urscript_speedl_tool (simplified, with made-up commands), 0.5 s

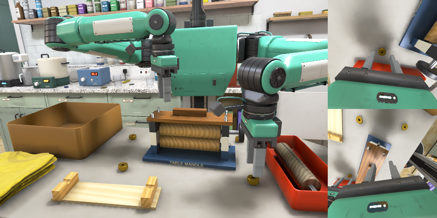R -6 156 661, -1 100 1, -30 -1 95, 39. L 196 283 460, 0 100 1, 12 -1 99, 45. Base. Camera 334, -1 29 96, 100 5 0

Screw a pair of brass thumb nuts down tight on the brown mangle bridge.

right: speedl(in_tool([0.113, 0.173, 0.074, 0.01, -0.01, -1.43]), a=5)
right: rq_move(152)
left: speedl(in_tool([0.001, 0.001, 0.001, 0.00, 0.00, 0.00]), a=5)
left: rq_move(150)
set_base([0.000, 0.000, 0.000])
